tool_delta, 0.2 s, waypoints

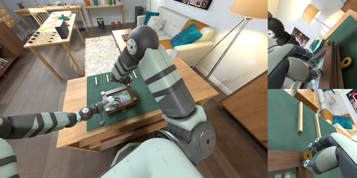R -47 543 463, 1 100 0, 32 0 95, 16, tips 10 23 104, 20 52 106, 4 50 104, -9 36 46. L -110 538 297, 42 82 39, -60 57 -56, 12, tips 12 -28 104, 20 -52 105, 5 -52 105, -8 -34 56. Base. Head -34 52. Camera 600, 0 79 61, 100 0 0

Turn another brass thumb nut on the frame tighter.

R502501500500500520486t514534484i496478490m500490494r500500500 L499505505499500500518t498518502i500500500m500500500r500500500 B500500500
